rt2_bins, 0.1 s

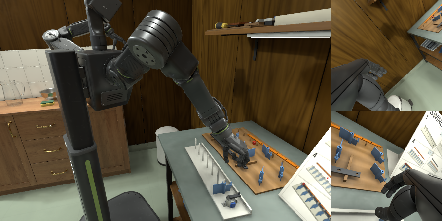R 283 -549 899, -1 8 -100, 61 -79 -7, 27, tips 13 20 105, 19 59 105, 5 59 105, -8 34 55, -18 34 49. L 291 359 1231, 0 0 -100, -90 43 0, 81, tips 13 10 103, 18 -89 104, 3 -90 105, -11 -90 102, -24 -88 86. Camera -208 -868 1310, 52 77 -36, 82 -58 -4

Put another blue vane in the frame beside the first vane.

0 136 130 128 125 129 153 170 128 128 128 128 128 128 128 128 128 128 128 128 128 128 128 128 128 128 128 128 128 0 128 128 128 128 128 128 128 128 128 128 128 128 128 128 128
